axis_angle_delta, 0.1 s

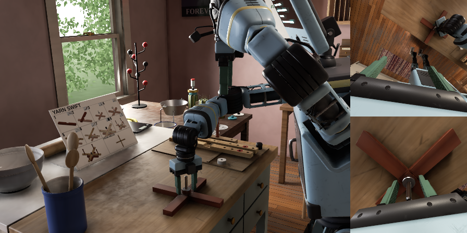R 470 76 36, 0 0 -100, -75 -66 0, 54. L 307 272 465, 0 0 -100, 0 -100 0, 110. Base. Camera 212 1215 645, 24 -93 -27, -97 -24 -3

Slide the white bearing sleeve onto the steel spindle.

right position: 0.0 -0.1 1.3; rotation: -0.30 0.95 -0.03 0.2
left position: 0.0 0.0 0.0
base: 0.0 0.0 0.0
